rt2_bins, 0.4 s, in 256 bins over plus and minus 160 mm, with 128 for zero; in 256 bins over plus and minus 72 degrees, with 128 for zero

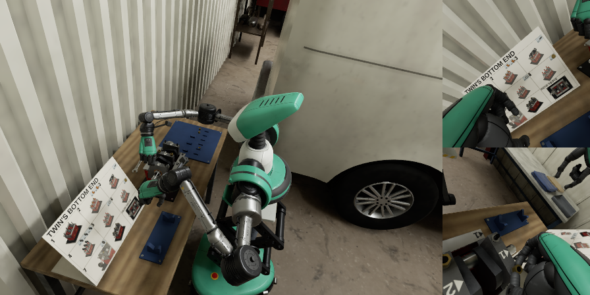R 515 48 176, 0 -1 -100, -47 88 -1, 2, tips 17 34 106, 18 58 107, 7 43 74, -10 40 65, -22 39 59. L 381 340 281, 0 1 -100, -100 1 0, 22, tips 15 -21 124, 15 -72 125, 6 -43 74, -10 -40 66, -21 -39 60. Base. Camera 96 935 1112, 9 -77 -63, -96 -23 14

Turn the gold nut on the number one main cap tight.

0 129 127 127 128 127 55 255 129 135 124 129 121 124 128 128 125 128 128 126 129 128 126 128 128 128 128 128 128 196 128 128 128 128 128 128 128 128 128 128 128 128 128 128 128 128 128 128
